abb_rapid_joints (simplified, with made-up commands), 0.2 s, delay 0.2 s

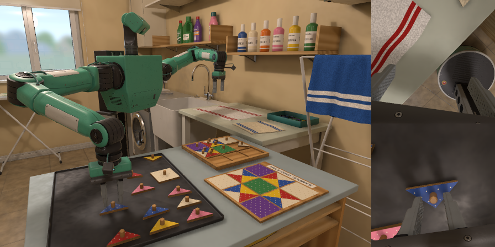R joints 88 81 -103 84 -89 76 39, 513 -640 33, -1 0 -100, -57 -82 1, 31. L joints -10 105 17 127 106 -86 40, 406 411 222, 0 0 -100, 0 -100 0, 110. Torso joints 643. Base. Camera 1021 -1093 439, -48 84 -26, 87 50 -1
T_ROB_R: MoveAbsJ [88.0,80.6,-102.7,84.4,-89.1,76.1,38.8], v10, fine, tool0;
T_ROB_R: g_MoveTo 30.7;
T_ROB_L: MoveAbsJ [-9.7,105.2,17.0,127.0,106.1,-86.4,40.1], v10, fine, tool0;
T_ROB_L: g_MoveTo 110.0;
Set_torso [643.1];
Set_base [0.0,0.0,0.0];

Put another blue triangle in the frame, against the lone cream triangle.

T_ROB_R: MoveAbsJ [87.7,80.6,-102.7,84.2,-89.1,75.7,38.7], v10, fine, tool0;
T_ROB_R: g_MoveTo 0.0;
